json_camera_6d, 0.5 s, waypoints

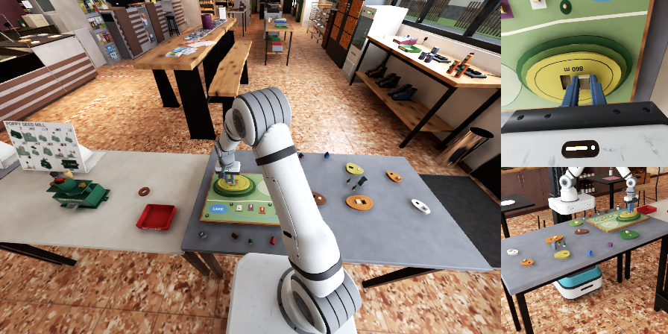R -105 68 847, 0 67 74, -100 -5 4, 17. Base. Camera 746, 0 -67 -74
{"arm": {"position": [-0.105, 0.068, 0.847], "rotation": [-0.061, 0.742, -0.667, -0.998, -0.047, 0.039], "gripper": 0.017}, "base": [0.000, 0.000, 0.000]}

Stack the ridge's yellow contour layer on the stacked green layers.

{"arm": {"position": [-0.105, 0.071, 0.850], "rotation": [-0.061, 0.742, -0.668, -0.998, -0.047, 0.040], "gripper": 0.009}, "base": [0.000, 0.000, -0.001]}
